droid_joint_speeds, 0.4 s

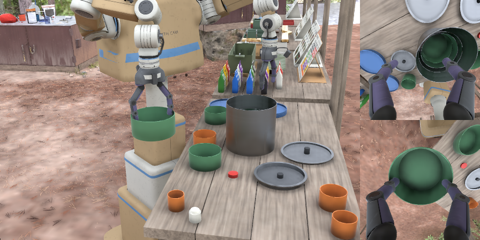R joints 119 28 -125 78 -75 29 57, 462 -311 285, 0 0 -100, 18 98 0, 95, tips 0 -54 147, 0 58 149. L joints 120 34 -123 106 -69 19 -91, 390 280 253, 0 0 -100, 35 -94 0, 99, tips 0 58 146, 0 -57 147. Torso joints 589. Base. Camera 1480 -935 722, -76 54 -36, 59 81 -3

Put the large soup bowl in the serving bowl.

[0.00, 0.00, 0.00, 0.01, 0.00, 0.00, 0.01, 0.00, 0.000, -0.003, -0.003, 0.000, 0.000, 0.000, 0.00, 0.01, 0.00, 0.01, 0.00, 0.00, 0.00, 0.21, 0.000, 0.000, 0.000, 0.000, 0.000, 0.000, 0.000, -0.011, 0.005, 0.094]
